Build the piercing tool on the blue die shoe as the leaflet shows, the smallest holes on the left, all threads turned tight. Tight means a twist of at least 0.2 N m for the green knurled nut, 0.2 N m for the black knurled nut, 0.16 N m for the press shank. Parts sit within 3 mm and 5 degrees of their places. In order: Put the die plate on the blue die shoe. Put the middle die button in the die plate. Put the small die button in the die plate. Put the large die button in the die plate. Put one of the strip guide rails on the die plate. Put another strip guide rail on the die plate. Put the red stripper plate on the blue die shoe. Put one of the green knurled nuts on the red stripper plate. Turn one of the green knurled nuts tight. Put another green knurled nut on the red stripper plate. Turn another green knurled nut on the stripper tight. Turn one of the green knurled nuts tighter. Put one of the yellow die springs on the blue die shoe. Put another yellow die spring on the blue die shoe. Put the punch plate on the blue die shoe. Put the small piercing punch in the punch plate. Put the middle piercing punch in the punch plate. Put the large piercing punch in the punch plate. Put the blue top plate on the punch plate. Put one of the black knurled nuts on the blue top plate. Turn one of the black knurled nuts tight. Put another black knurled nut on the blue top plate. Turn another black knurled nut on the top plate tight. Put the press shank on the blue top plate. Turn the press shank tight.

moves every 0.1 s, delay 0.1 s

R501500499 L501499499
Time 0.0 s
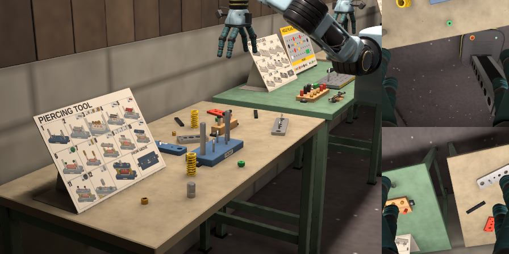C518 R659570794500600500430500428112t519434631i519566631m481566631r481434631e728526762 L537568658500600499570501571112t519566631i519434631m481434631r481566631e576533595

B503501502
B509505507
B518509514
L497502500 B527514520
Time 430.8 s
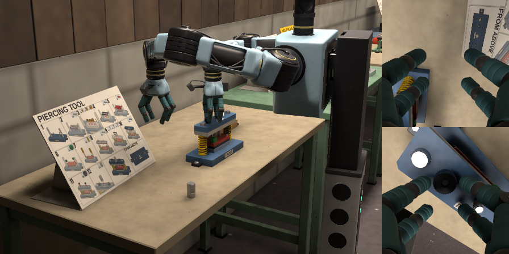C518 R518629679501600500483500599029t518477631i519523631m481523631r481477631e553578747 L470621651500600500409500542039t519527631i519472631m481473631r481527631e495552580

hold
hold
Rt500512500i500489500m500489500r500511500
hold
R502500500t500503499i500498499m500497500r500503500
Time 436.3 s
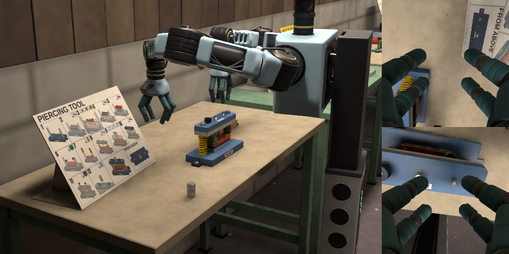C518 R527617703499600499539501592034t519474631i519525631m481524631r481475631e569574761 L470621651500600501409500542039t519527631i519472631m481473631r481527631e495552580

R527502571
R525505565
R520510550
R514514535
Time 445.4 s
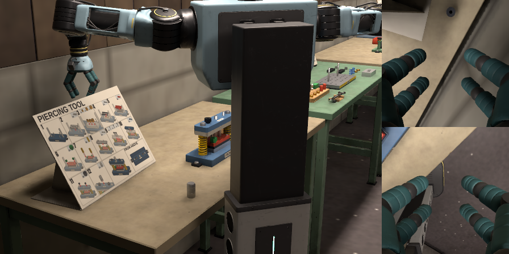C518 R578594696500600500597500525034t519475631i519525631m481525631r481475631e649546668 L403608685501600500401501515039t519527631i519472631m481473631r481527631e415537611

L493561491
L499561496
L501558499
L502548499
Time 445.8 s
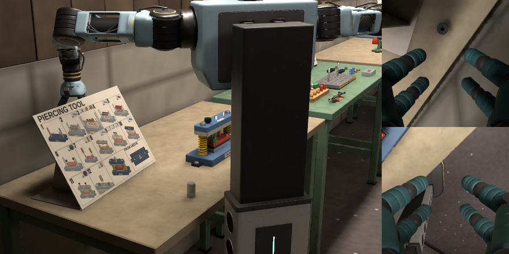C518 R578594696500600500597500525034t519475631i519525631m481525631r481475631e649546668 L397631679501600499400501504039t519527631i519472631m481473631r481527631e415543612

L502536499
L502521500
hold
hold
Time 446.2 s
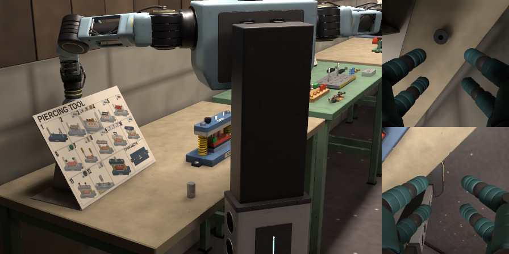C518 R578594696500600500597500525034t519475631i519525631m481525631r481475631e649546668 L397645679500600499400500504039t519527631i519472631m481473631r481527631e417549617

hold
hold
hold
Le501497504
Le502493508
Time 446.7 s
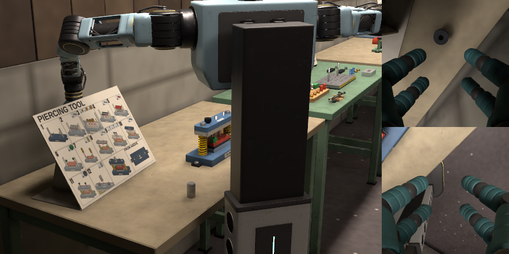C518 R578594696500600500597500525034t519475631i519525631m481525631r481475631e649546668 L397645679500600500400500504039t519527631i519472631m481473631r481527631e417549618

Le503489511
Le504487514
hold
Le503493509
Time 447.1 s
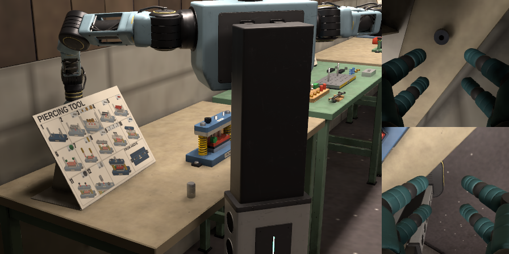C518 R578594696500600500597500525034t519475631i519525631m481525631r481475631e649546668 L397646679500600500400500504039t519527631i519472631m481473631r481527631e418546620

hold
hold
hold
hold
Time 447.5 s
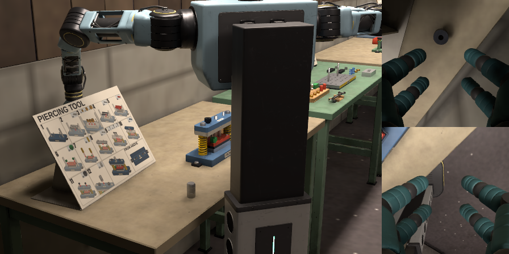C518 R578594696500600500597500525034t519475631i519525631m481525631r481475631e649546668 L397645679500600500400500504039t519527631i519472631m481473631r481527631e419544622

L505518499e503514504
L508534499e505528508
L508537499e506531508
L504529499e506524505
L502524499e506521504
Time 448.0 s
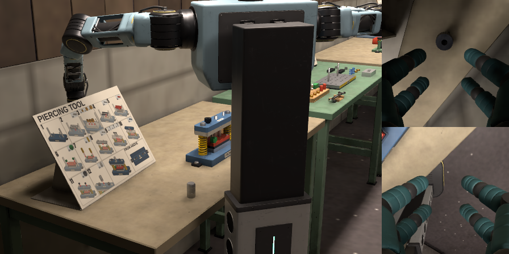C518 R578594696500600500597500525034t519475631i519525631m481525631r481475631e649546668 L398652679500600499400500504039t519527631i519472631m481473631r481527631e420550623

L501524498t499494500i500505500m500506500r500495500e506524505
L501522498t499488500i500511500m500512500r500488500
L501518498t500488500i500511500m500512500
Lt500495500i500511500m500507500r500490500
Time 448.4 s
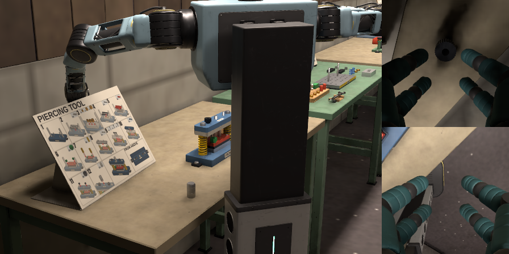C518 R578594696500600500597500525034t519475631i519525631m481525631r481475631e649546668 L399661679500600500400500504029t518522631i519476631m481478631r481523631e421557625

L501505500t500501500i500499500m500505500r500495500
Lt500495499i500504499m500504499r500497499
Lt500488496i500514495m500514495r500488495
Lt500482492i500525489m500522488r500479489
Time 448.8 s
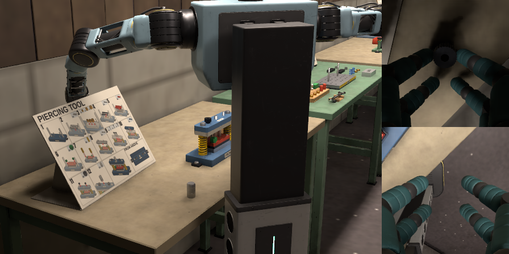C518 R578594696500600500597500525034t519475631i519525631m481525631r481475631e649546668 L399664679500600500400500504022t518519632i519480631m481485631r481514631e422559625

Lt500481492i500528487m500522488r500479489
Li500529486
L501498499
L501492499
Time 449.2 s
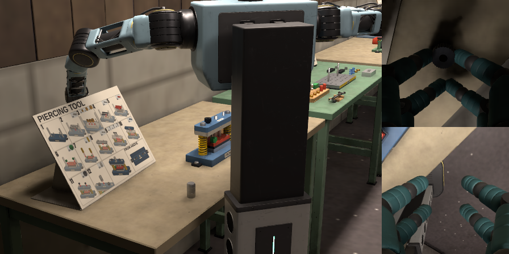C518 R578594696500600500597500525034t519475631i519525631m481525631r481475631e649546668 L399664679500600500400500504018t518515630i519481631m481495627r481506627e422559625

L501484499
L501469498e490482485
L501455498e487476479
L500444498e486473476
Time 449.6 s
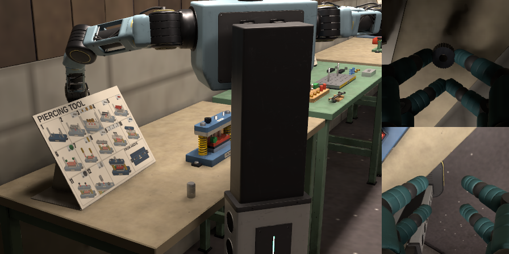C518 R578594696500600500597500525034t519475631i519525631m481525631r481475631e649546668 L399660679500600500400500504018t518515631i519481631m481495627r481506627e421556623

L500439499
L501436499
L501435499
L501435499
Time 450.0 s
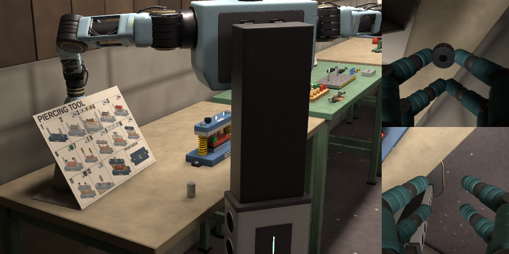C518 R578594696500600500597500525034t519475631i519525631m481525631r481475631e649546668 L399642679500600501400500504018t518515631i519481631m481495627r481506627e416548615

L501436499
L501436499
L502435499
L507435500499501500500
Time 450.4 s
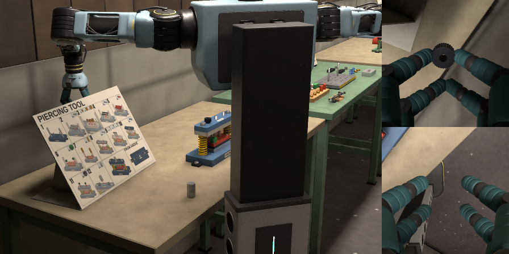C518 R578594696500600500597500525034t519475631i519525631m481525631r481475631e649546668 L399619679500600501400500504018t518515631i519481631m481495627r481506627e414542608

L514435501499503500500
L529437505499506500500
L544441507499509499500e502483504
L558452510499513499500e503483509
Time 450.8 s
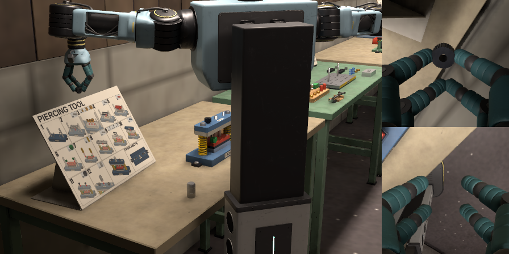C518 R578594696500600500597500525034t519475631i519525631m481525631r481475631e649546668 L402601680499600501400499507018t518515631i519481631m481495627r481506627e414538604

L567464512499516500500e505482516
L572479513499519500500
L574490513499520500500
L575496513499521499500
